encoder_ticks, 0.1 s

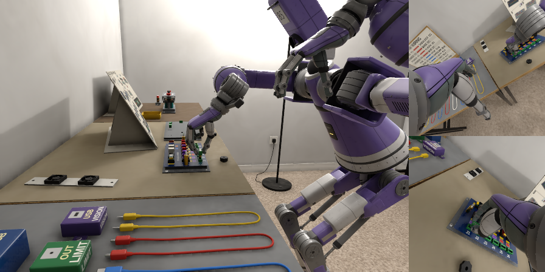R joints 129 -1 -94 85 -123 84 -92, 559 142 52, 0 0 -100, 100 1 0, 7, tips 16 36 124, 23 59 125, 6 57 125, -10 43 56. L joints 148 97 -61 127 100 -100 31, 348 367 259, 0 0 -100, -100 0 0, 96, tips 15 12 123, 21 -106 124, 4 -106 125, -13 -107 122. Torso joints 279. Base. Camera 633 942 317, -10 -96 -26, -99 10 1
3515,2036,980,3011,645,3004,1000,7,16,36,124,23,59,125,6,57,125,-10,43,56,3732,3151,1352,3494,3189,905,2405,96,15,12,123,21,-106,124,4,-106,125,-13,-107,122,279,0,0,2048

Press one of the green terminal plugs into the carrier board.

3519,2037,983,3011,648,3007,998,0,17,49,120,22,51,123,5,50,121,-10,42,56,3732,3151,1352,3494,3189,905,2405,96,15,12,123,21,-106,124,4,-106,125,-13,-107,122,279,0,0,2048
